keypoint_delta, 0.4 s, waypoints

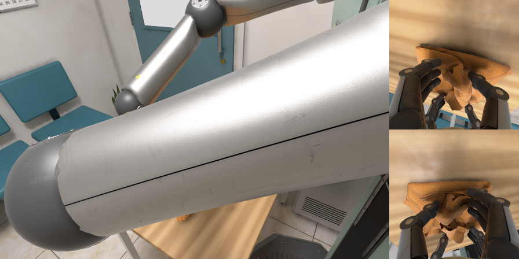R -130 567 513, 18 97 14, 54 -22 81, 55, tips 0 -36 145, 23 33 147, 0 36 147, -23 35 147. L -35 567 459, -2 96 29, -53 23 -81, 54, tips 0 37 145, 23 -31 147, 0 -34 146, -23 -35 147. Base. Camera 618, -5 61 79, 100 8 0

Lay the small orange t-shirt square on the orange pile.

R501496501476494465483517475t500498500i500503500m500500500r500501500 L499496503480495462487517472t500502500i500496499m500498500r500498499 B500500500
